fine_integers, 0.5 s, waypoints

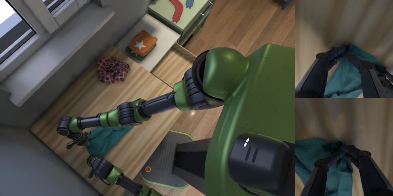R 584 6 780, 7 3 -100, 83 -56 4, 0, tips 0 -4 145, 12 0 145, -12 5 148. L 462 102 784, 0 0 -100, 98 -18 0, 0, tips 0 6 146, 12 -5 148, -12 -6 147. Base. Camera 235 4 1918, 3 -28 -96, -98 -20 3
58360,634,77986,27676,14645,1132,0,0,-383,14476,1151,-26,14498,-1152,540,14770,46172,10185,78448,24048,20142,31,0,0,575,14586,1151,-455,14787,-1152,-604,14740,0,0,0

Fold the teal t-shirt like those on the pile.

58799,403,80073,27726,14669,1070,10,0,2130,12913,1152,-1700,13503,-1152,-1817,13427,45860,10327,80234,24102,20183,-13,6,0,-2166,12809,1151,1891,13429,-1151,1686,13492,-3,3,4
